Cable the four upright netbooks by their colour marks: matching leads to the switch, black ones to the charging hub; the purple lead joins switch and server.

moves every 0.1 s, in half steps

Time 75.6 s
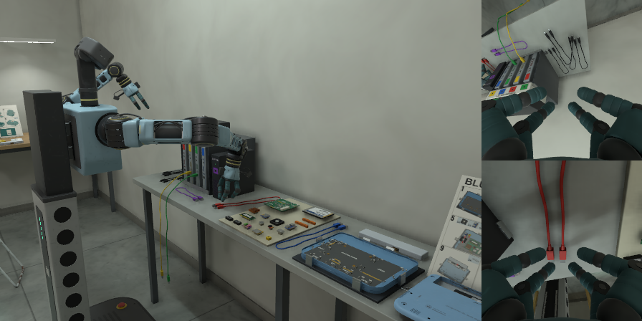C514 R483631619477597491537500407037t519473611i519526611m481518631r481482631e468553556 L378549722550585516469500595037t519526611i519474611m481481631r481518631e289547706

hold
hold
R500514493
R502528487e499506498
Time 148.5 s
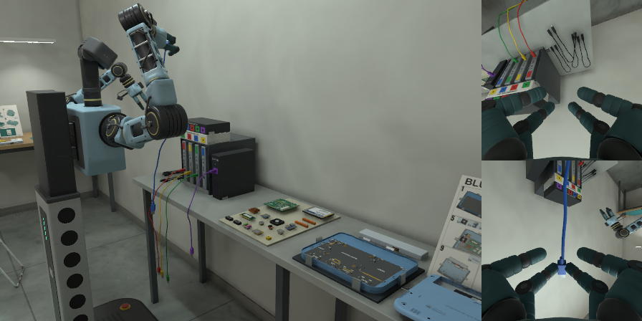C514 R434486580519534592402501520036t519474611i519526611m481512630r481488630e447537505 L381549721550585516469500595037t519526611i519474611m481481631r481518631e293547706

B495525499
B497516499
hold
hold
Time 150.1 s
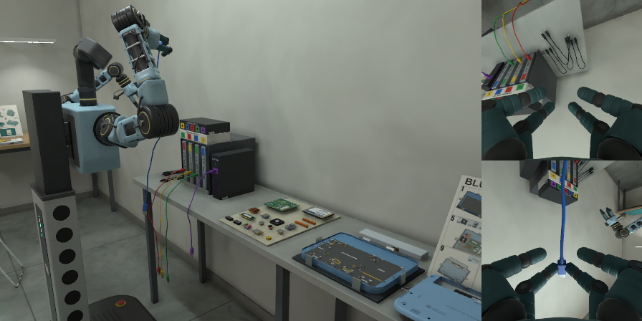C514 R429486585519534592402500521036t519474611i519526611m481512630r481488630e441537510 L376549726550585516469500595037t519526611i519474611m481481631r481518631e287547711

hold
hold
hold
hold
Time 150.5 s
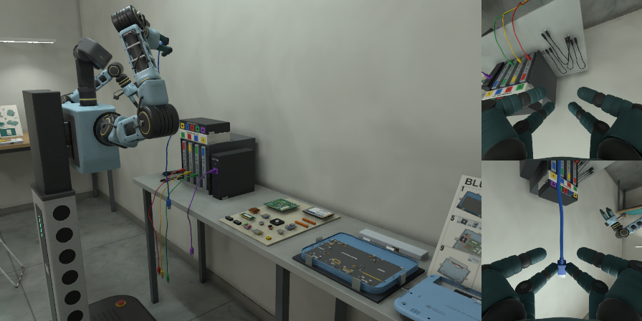C514 R429486585519534592402500521036t519474611i519526611m481512630r481488630e441537510 L377549726550585516469500595037t519526611i519474611m481481631r481518631e287547711

hold
hold
hold
R495526510490502506500
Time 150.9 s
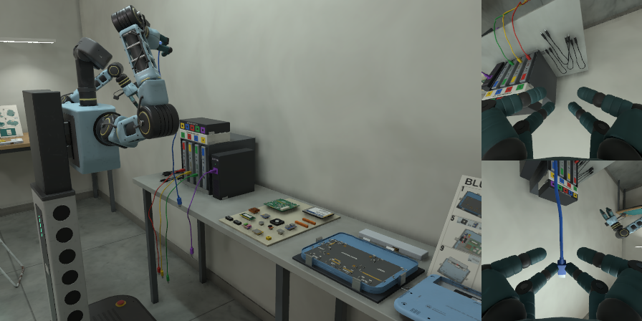C514 R429486585519534592402500520036t519474611i519526611m481512630r481488630e441537510 L377549726550585516469500595037t519526611i519474611m481481631r481518631e287547711

R491556524479506512500
R487592540461512521500
R483616554448516526500
R482630564437518531500
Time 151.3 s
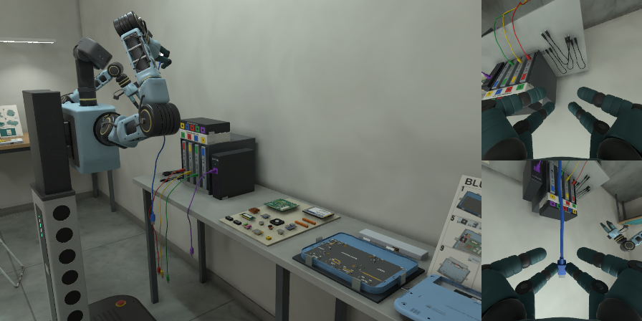C514 R428500590520551583404495526036t519474611i519526611m481512630r481488630e442535512 L377548726550585516469500595037t519526611i519474611m481481631r481518631e287547711

R483638569433520533500
R483640573432522531500
R484642575434522530500
R484642575437522526500
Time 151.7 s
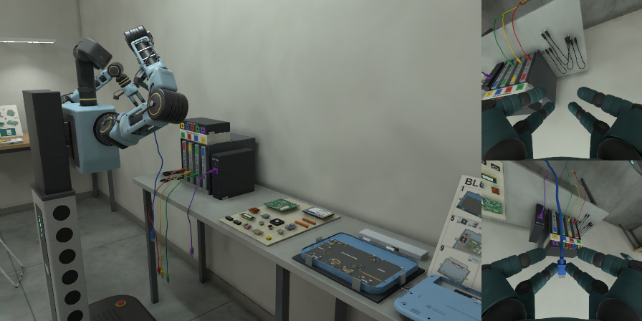C514 R425524602516582555409490541036t519474611i519526611m481512630r481488630e447527521 L377549726550585516469500595037t519526611i519474611m481481631r481518631e287547711

R483644573442522523500e534454592
R483644573450522518500e531460598
R484646570457520514500e528470602
R485648568467520511500e528482605
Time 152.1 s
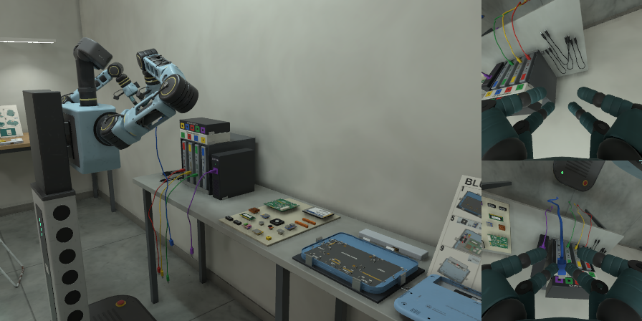C514 R423549615511596524417495555036t519474611i519526611m481512630r481488630e453519538 L376549726550585516469500595037t519526611i519474611m481481631r481518631e287547711

R482650564474520506500e524492607
R483652561483520503500e521500604
R484652559490520499500e517508606
R488652558498520497500e513518604
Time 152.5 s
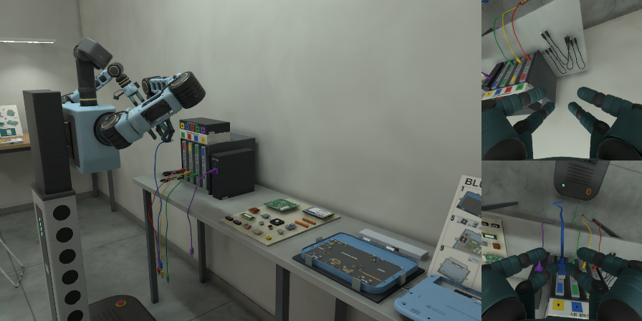C514 R420575625510599509424502565036t519474611i519526611m481512630r481488630e456518556 L376549726550585516469500595037t519526611i519474611m481481631r481518631e287547711

R495650559501518495500e511526601
R516646562508518493500e510538590
R537638566512518493500e510546575
R563626570515518493500e512556558
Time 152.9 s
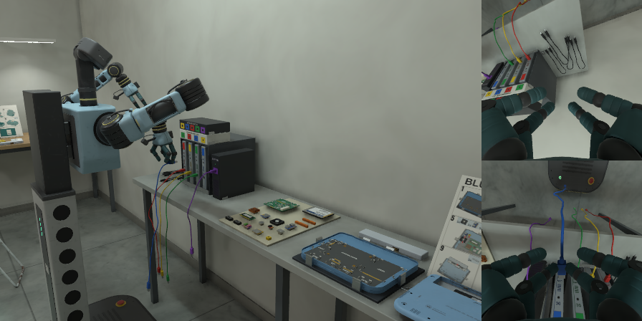C514 R422600636514599508432504573036t519474611i519526611m481512630r481488630e458524573 L376549726550585516469500595037t519526611i519474611m481481631r481518631e287547711

R580614571516516492500e513554541
R584594566515512493500
R580572559512508493500
R570550551
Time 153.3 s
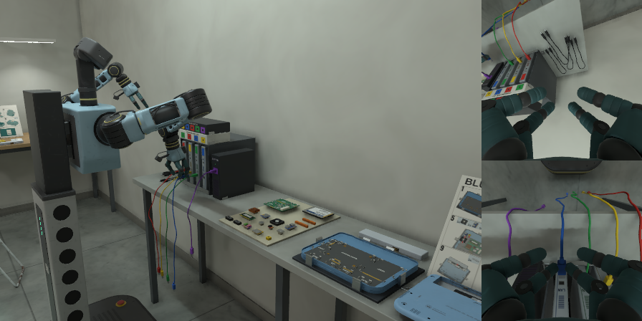C514 R434617647518597513438501579036t519474611i519526611m481512630r481488630e460533580 L376549726550585516469500595037t519526611i519474611m481481631r481518631e287547711

R562536545505502497500
R544520530
hold
hold
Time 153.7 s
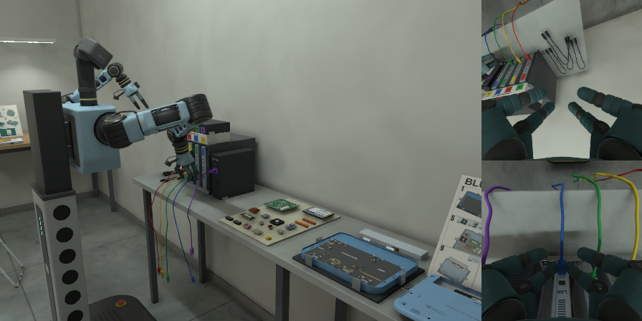C514 R442622653519597514439500579036t519474611i519526611m481512630r481488630e460537582 L376549726550585516469500595037t519526611i519474611m481481631r481518631e287547711

hold
hold
hold
hold
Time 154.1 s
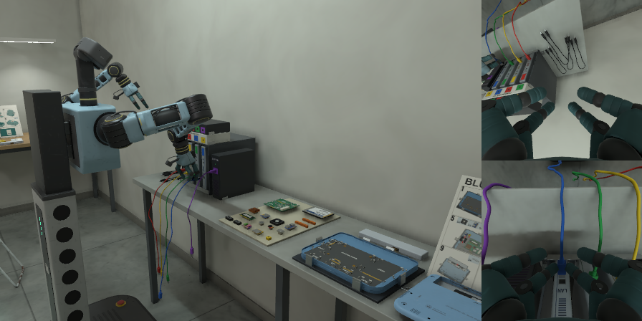C514 R443622653520597515439500579036t519474611i519526611m481512630r481488630e460537582 L376549726550585516469500595037t519526611i519474611m481481631r481518631e287547711

hold
R502498499
hold
hold
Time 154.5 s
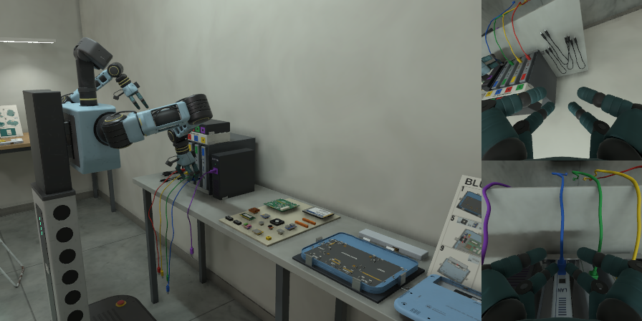C514 R443622654520597515439500579036t519474611i519526611m481512630r481488630e460537582 L376549726550585516469500595037t519526611i519474611m481481631r481518631e287547711

R501498497
hold
hold
hold
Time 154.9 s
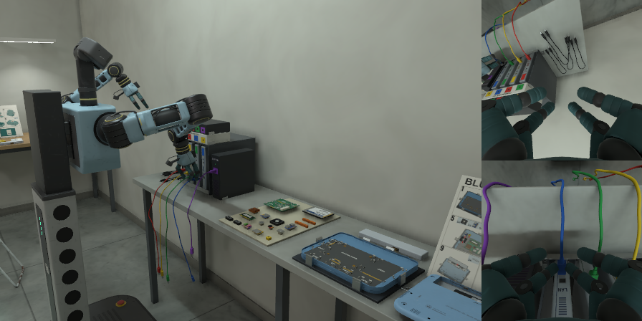C514 R443622654520597515439500579036t519474611i519526611m481512630r481488630e460537581 L376549726550585516469500595037t519526611i519474611m481481631r481518631e287547711

hold
R504498500497500507500
R509496504495500510500
R514496508495498510500
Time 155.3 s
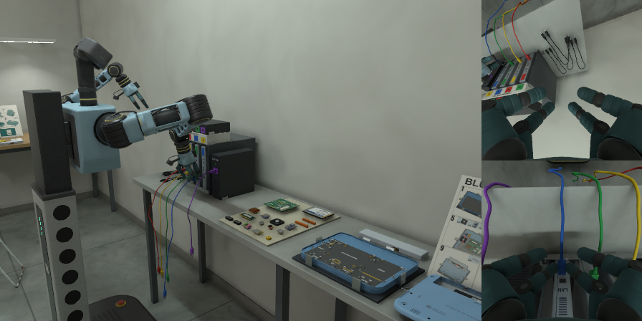C514 R443622654517598513439500579036t519474611i519526611m481512630r481488630e461537581 L376549726550585516469500595037t519526611i519474611m481481631r481518631e287547711

R515498510
R514498508
R512498509501500502500
R514498508
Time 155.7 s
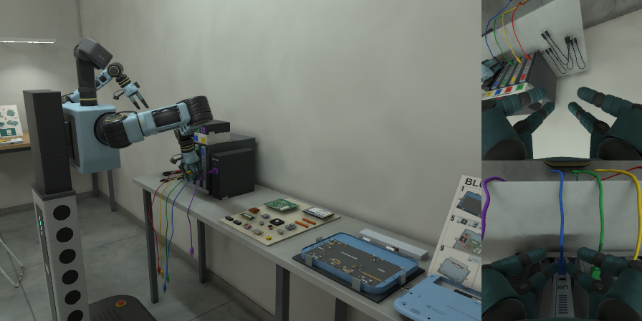C514 R446621656514598512438499579036t519474611i519526611m481512630r481488630e461538582 L376549726550585516469500595037t519526611i519474611m481481631r481518631e287547711

R514498508
R514498508
R512498509e496498509
R510500505
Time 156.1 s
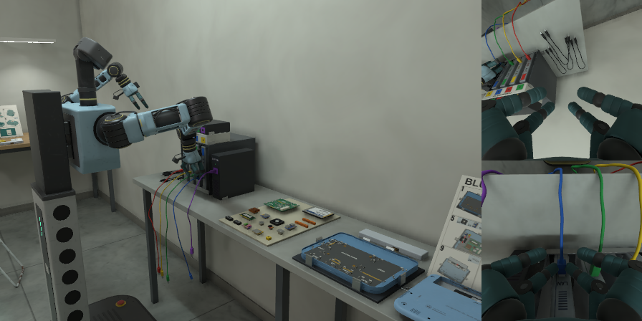C514 R448621657513598512438499579036t519474611i519526611m481512630r481488630e461539582 L376549726550585516469500595037t519526611i519474611m481481631r481518631e287547711

R509500504
hold
hold
hold
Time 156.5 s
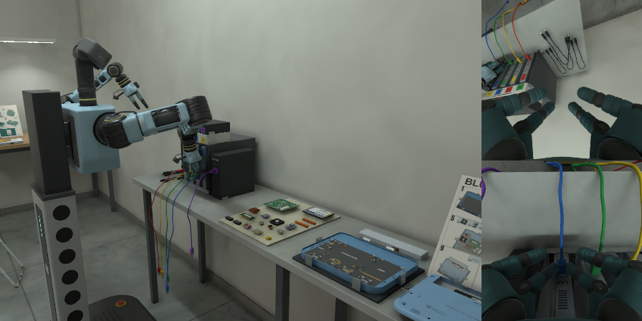C514 R448621658514598512438499579036t519474611i519526611m481512630r481488629e460538583 L376549726550585516469500595037t519526611i519474611m481481631r481518631e287547711

hold
Rm500507500r500493500
Rm500511499r500489499
Rm500511499r500489499
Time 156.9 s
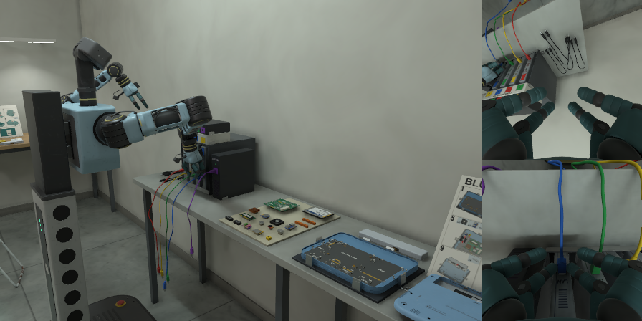C514 R449621658514598512438499579036t519474611i519526611m481517629r481484629e460538583 L376549726550585516469500595037t519526611i519474611m481481631r481518631e287547711

Rm500506500r500494500
Rm500498501r500502501
Rm500495502r500505502
hold
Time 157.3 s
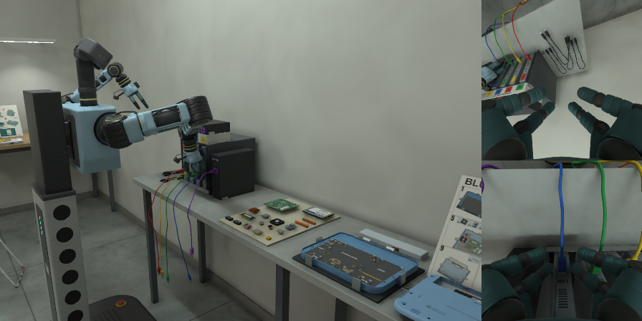C514 R449621658514598513438499579036t519474611i519526611m481520630r481480630e460538583 L376549726550585516469500595037t519526611i519474611m481481631r481518631e287547711

Rm500497501
hold
hold
hold
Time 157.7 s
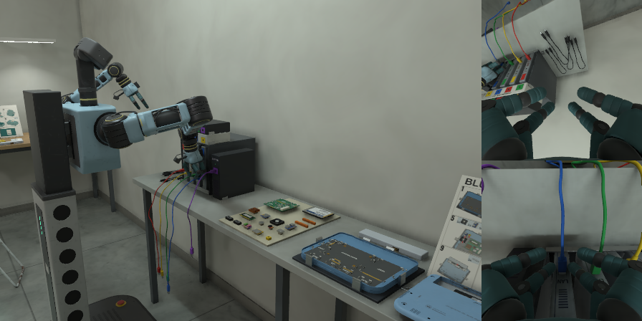C514 R449621658514598512439499579036t519474611i519526611m481517631r481483631e460538583 L376549726550585516469500595037t519526611i519474611m481481631r481518631e287547711

R492502491
R485504486501500497500
R479506480
R479506480501500495500
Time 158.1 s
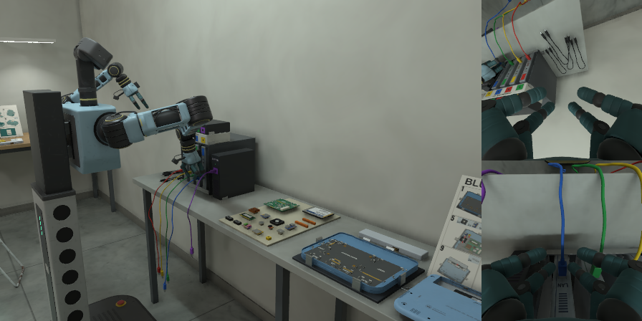C514 R447622656515598513439499579036t519474611i519526611m481517631r481483631e460538582 L376549726550585516469500595037t519526611i519474611m481481631r481518631e287547711

R485504486
hold
hold
hold
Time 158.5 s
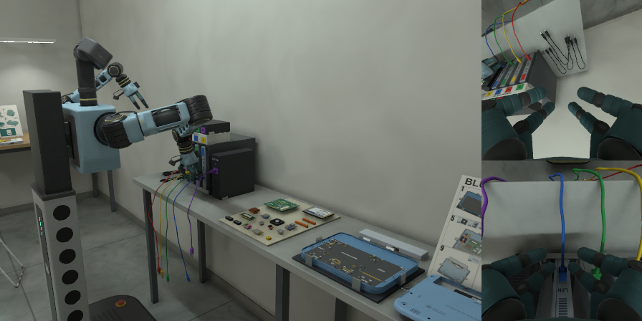C514 R445623655517598513439500579036t519474611i519526611m481517631r481483631e460538582 L376549726550585516469500595037t519526611i519474611m481481631r481518631e287547711

Rm500494500r500506500
Rm500480491r500520491
Rm500480491r500520491
Rm500480490r500519490
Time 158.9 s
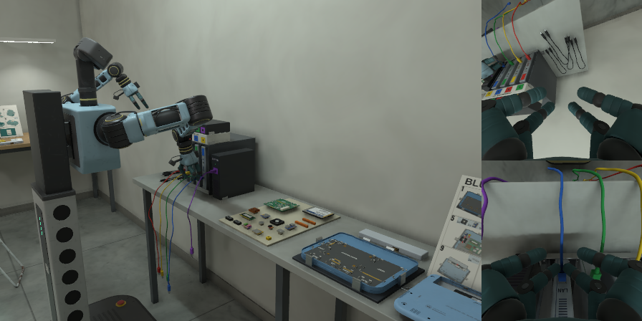C514 R445623655516598513438500579036t519474611i519526611m481509629r481491628e460538582 L376549726550585516469500595037t519526611i519474611m481481631r481518631e287547711

Rm500481489r500519489
hold
hold
hold
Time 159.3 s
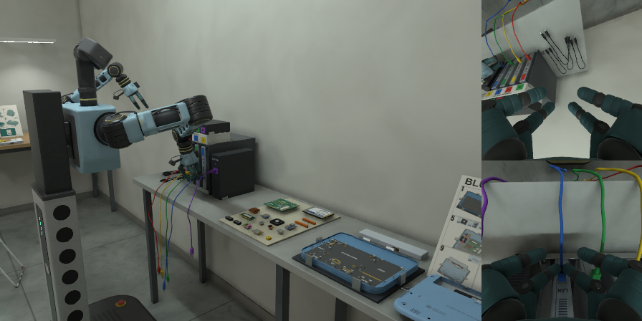C514 R445623655516598513438500579036t519474611i519526611m481508628r481491628e460538582 L376549726550585516469500595037t519526611i519474611m481481631r481518631e287547711

hold
hold
R505500501
R510500505
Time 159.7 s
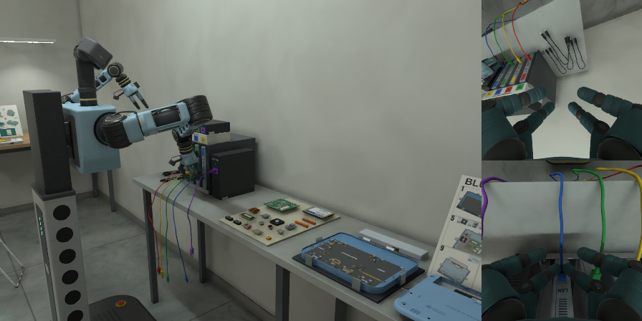C514 R445623655516598513438500579036t519474611i519526611m481508628r481491628e460538582 L376549726550585516469500595037t519526611i519474611m481481631r481518631e287547711

R515502510
R519502512
R522504513
R523504514
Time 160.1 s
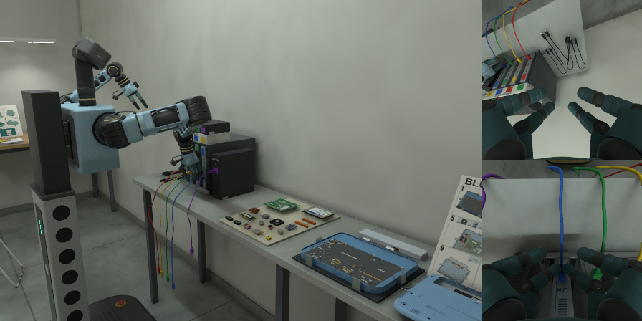C514 R446623656516598513438500579036t519474611i519526611m481508628r481492628e460539583 L376548726551585516469500595037t519526611i519474611m481481631r481518631e287547711

R523504514
R523504514
hold
R521504511
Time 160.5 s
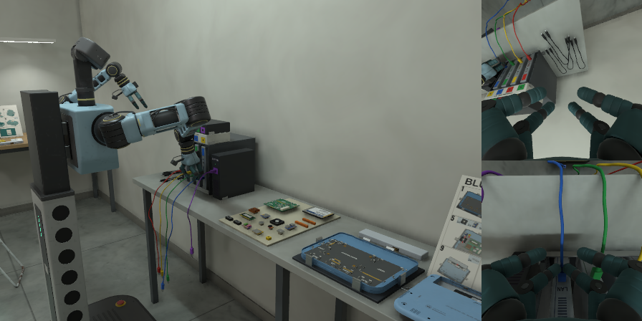C514 R447623656516598513438500579036t519474611i519526611m481509628r481492628e460539583 L375548725551585516469500595037t519526611i519474611m481481631r481518631e287547711

R512500504
R503496498
R501496497
hold
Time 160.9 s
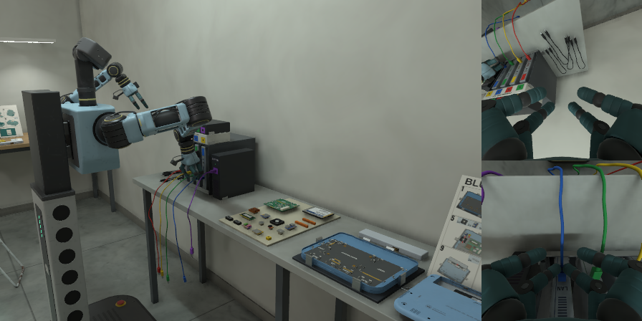C514 R446623656516598513438500579036t519474611i519526611m481509628r481492628e461539583 L376549726550585516469500595037t519526611i519474611m481481631r481518631e287547712

hold
R503498498
hold
hold
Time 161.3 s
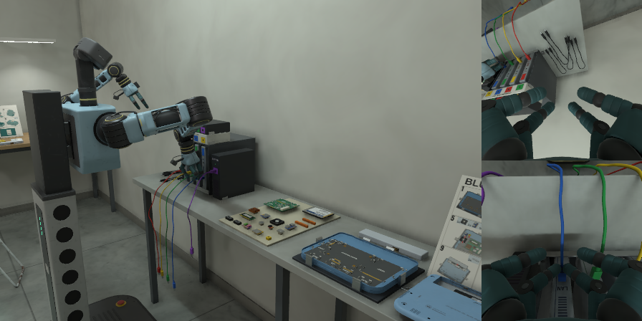C514 R446623656516598513438500579036t519474611i519526611m481509628r481492628e461539582 L376549726550585516469500595037t519526611i519474611m481481631r481518631e287547712

Rm500485492r500515492
Rm500510499r500490499
Rm500509498r500491498
Rm500509498r500491498
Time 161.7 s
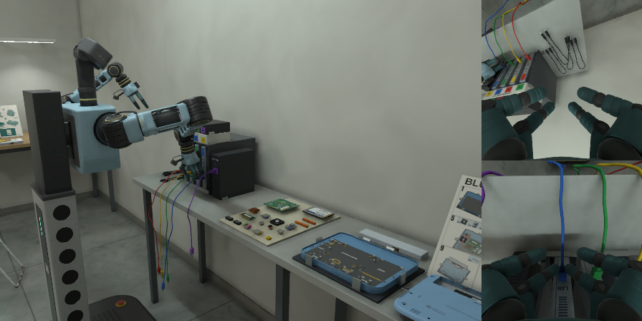C514 R447623656516598513438500579036t519474611i519526611m481514627r481487626e461539582 L376549726550585516469500595037t519526611i519474611m481481631r481518631e287547711

Rm500510498r500491499
Rm500504502r500496503
Rm500500504r500500504
Rm500496503r500503503
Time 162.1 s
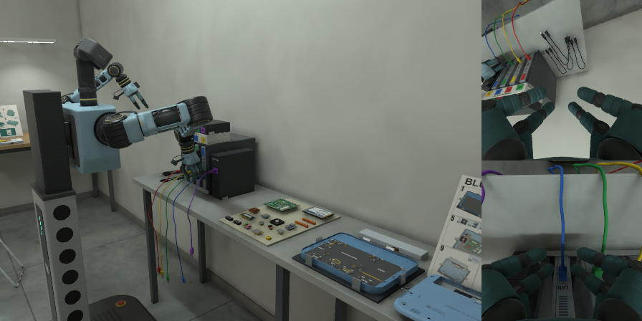C514 R447623656516598513439500579036t519474611i519526611m481521628r481480628e461539582 L376549726550585516469500595037t519526611i519474611m481481631r481518631e287547711

Rm500497503r500501503
hold
hold
Rr500500501
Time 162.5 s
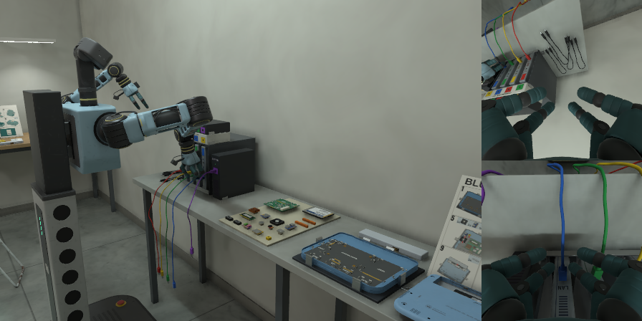C514 R447623656516598513439500579036t519474611i519526611m481518631r481481631e461539582 L376549726550585516469500595037t519526611i519474611m481481631r481518631e287547711

hold
hold
hold
hold
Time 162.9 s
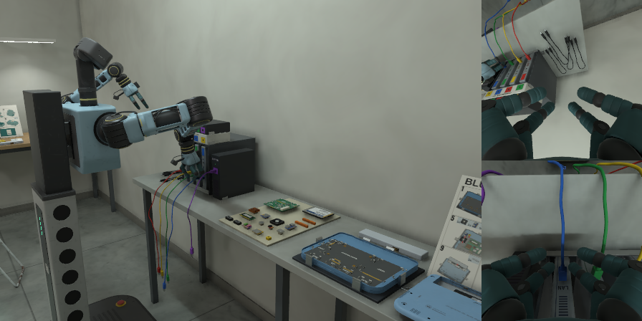C514 R447623656516598513439500579036t519474611i519526611m481518631r481481631e461539582 L376549726550585516469500595037t519526611i519474611m481481631r481518631e287547711

hold
hold
hold
hold
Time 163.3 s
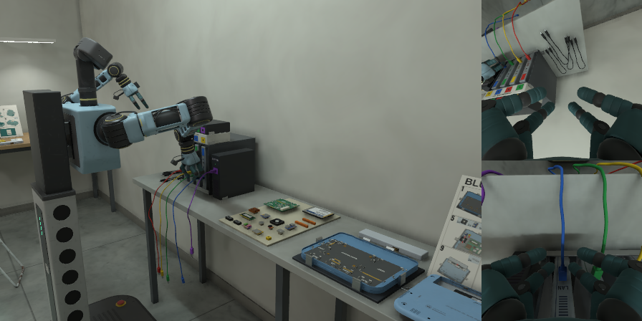C514 R447623656516598513439500579036t519474611i519526611m481518631r481481631e461539582 L376549726550585516469500595037t519526611i519474611m481481631r481518631e287547711

hold
hold
hold
hold
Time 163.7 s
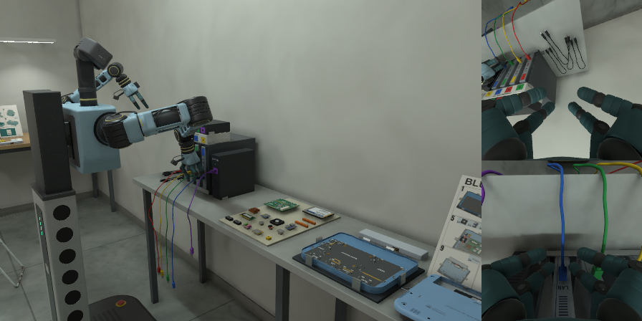C514 R447623656516598513439500579036t519474611i519526611m481518631r481481631e461539582 L376549726550585516469500595037t519526611i519474611m481481631r481518631e287547711

hold
hold
hold
hold
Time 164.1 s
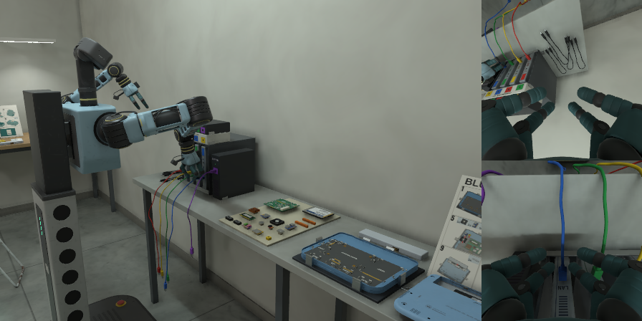C514 R447623656516598513439500579036t519474611i519526611m481518631r481481631e461539582 L376549726550585516469500595037t519526611i519474611m481481631r481518631e287547711

hold
hold
hold
hold
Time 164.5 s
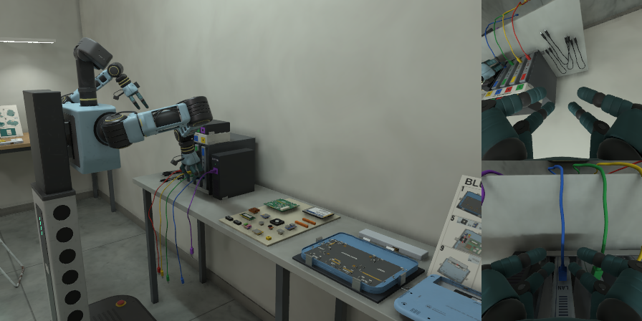C514 R447623656516598513439500579036t519474611i519526611m481518631r481481631e461539582 L376549726550585516469500595037t519526611i519474611m481481631r481518631e287547711

hold
hold
hold
hold
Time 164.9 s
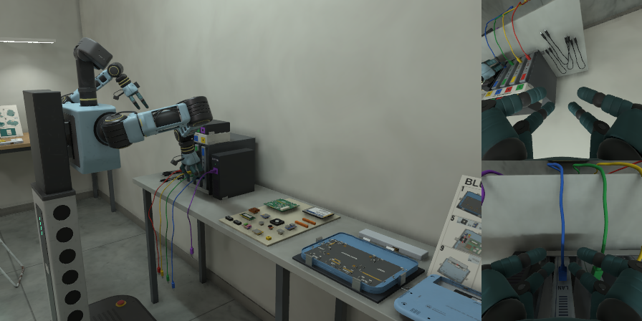C514 R447623656516598513439500579036t519474611i519526611m481518631r481481631e461539582 L376549726550585516469500595037t519526611i519474611m481481631r481518631e287547711

hold
hold
hold
hold
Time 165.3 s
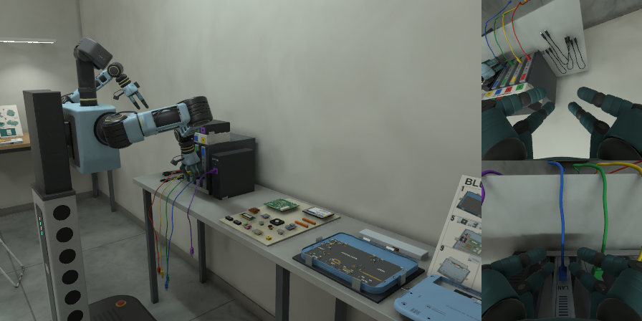C514 R447623656516598513439500579036t519474611i519526611m481518631r481481631e461539582 L376549726550585516469500595037t519526611i519474611m481481631r481518631e287547711

hold
hold
hold
hold
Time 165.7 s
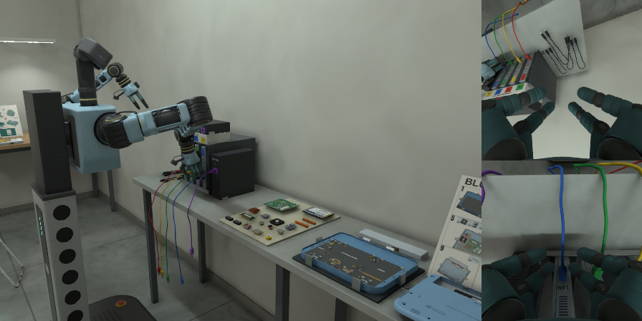C514 R447623656516598513439500579036t519474611i519526611m481518631r481481631e461539582 L376549726550585516469500595037t519526611i519474611m481481631r481518631e287547711

hold
hold
hold
hold
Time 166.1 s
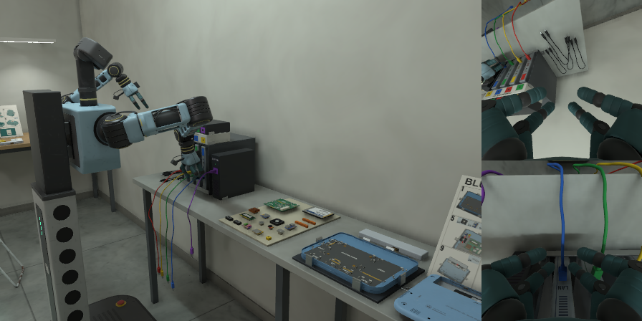C514 R447623656516598513439500579036t519474611i519526611m481518631r481481631e461539582 L376549726550585516469500595037t519526611i519474611m481481631r481518631e287547711

hold
R498494497e498492501 L501502497500498500500t500500499i500500499m500497500r500503500
R489474490e497480495 L505520501496484498500t500497498i500503498m500488488r500512488
R483450482 L510540505492468495500m500490482r500510482
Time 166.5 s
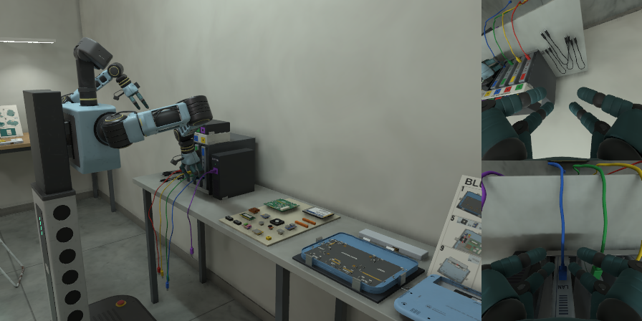C514 R446622656516598513439500579036t519474611i519526611m481518631r481481631e460537582 L377550726550585517467501594035t519526610i519474610m481478629r481521629e287547711

R484422465502498499500 L516558507489450493500t500496499i500504499m500494484
R494402448502494499500 L519566508485438490500t500496499i500505499m500500488r500501488
R516392425504488500500 L520568507482430490500t500496500i500504500m500505493r500496493
R539392409506486499500e503466368 L521564508482426490500m500507495r500493495
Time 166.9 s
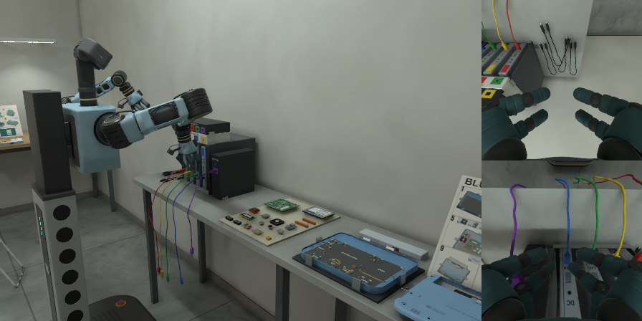C514 R445607649517597515436499577036t519474611i519526611m481518631r481481631e461531571 L380560729547584526439510578026t519521609i519479609m481474611r481526612e286549711

R557396401505484497500e497480355 L523560507482426490500t500498499i500503499m500502499r500498499
R568400399507484496500e487494349 L523558507481426488500t500492495i500512493m500510494r500490494
R573400400509484495500 L522556510481426488500t500501500i500500501m500503499r500497499
R573400400509484492500 L523554512481424488500t500502502i500497502m500501500
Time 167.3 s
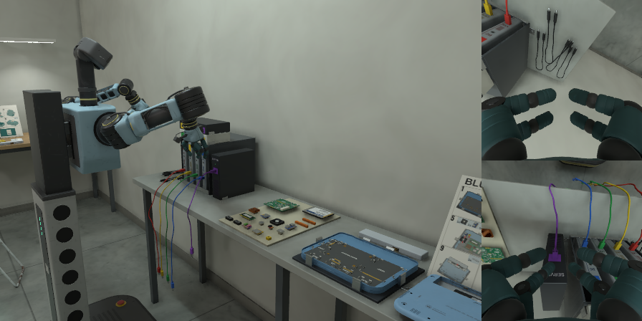C514 R456590633517596522429496571036t519474611i519526611m481518631r481481631e460529546 L383571731539585535413522544014t519516607i519486606m481482607r481518607e289548713

R570398400512482488500 L524554513482424490500
R569396398514482485500 L525554515482424490500
R566396395516482484500 L524554516482426490500
R563398395518482483500 L523552519481426488500e553484519
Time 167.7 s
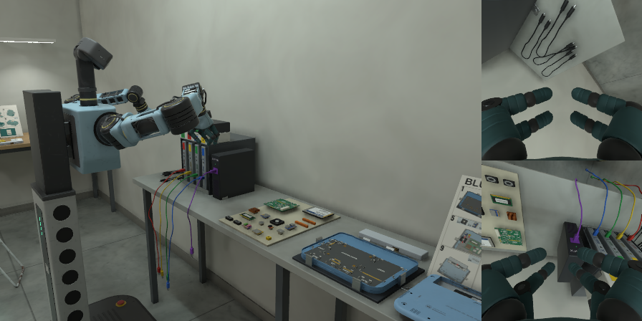C514 R468572616521592532422496562036t519474611i519526611m481518631r481481631e453536524 L388580734527587540404530500022t519519609i519481609m481480609r481519609e297545717

R560404394516484481500 L522550522483424487500e552484518
R556410399515486482500 L523550523483424487500e559484516
R548424413512490486500 L523552523484424489500e560486515
R536440432510492489500 L523552526482426490500
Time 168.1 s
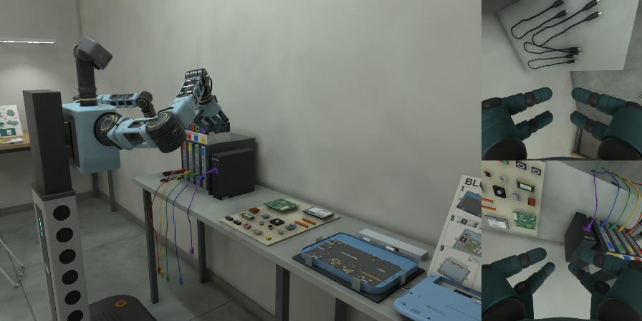C514 R477557600526586543416498555036t519474611i519526611m481518631r481481631e445546512 L392589737515590540417533456022t519519609i519481609m481480609r481519609e307543720

R522462459 L522552529481426488500
R510480478 L522552529481426488500
R502492492499500498500 L520552530481426488500
L518552531481426488500
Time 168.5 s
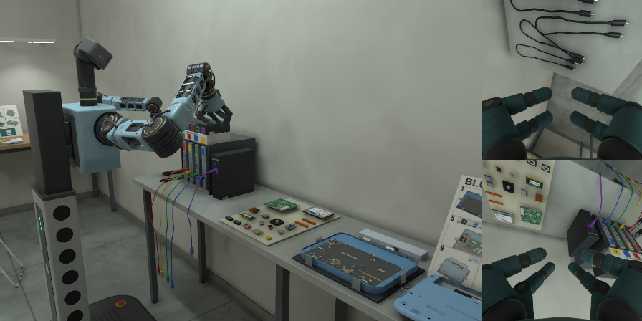C514 R480552595528585545415499553036t519474611i519526611m481518631r481481631e443548510 L395598742504594534446530422022t519519609i519481609m481480609r481519609e316543721

L518552531483426487500
L516552530484426489500
R497500499 L513554530482426490500e548512502
L513554530482426490500
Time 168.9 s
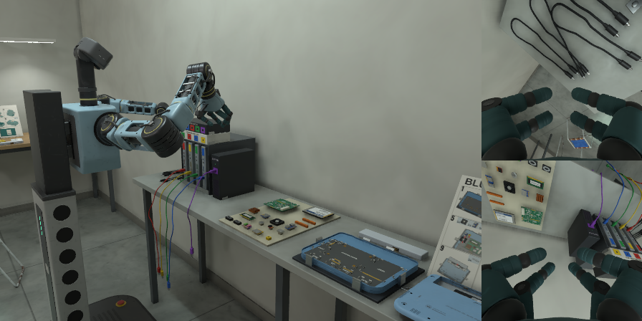C514 R480552595528585545415499553036t519474611i519526611m481518631r481481631e443548510 L398607747497597523486523404022t519519609i519481609m481480609r481519609e324545722

L511556531483426487500
L510558529483426487500
L505562527483426487500
L503566524482426490500
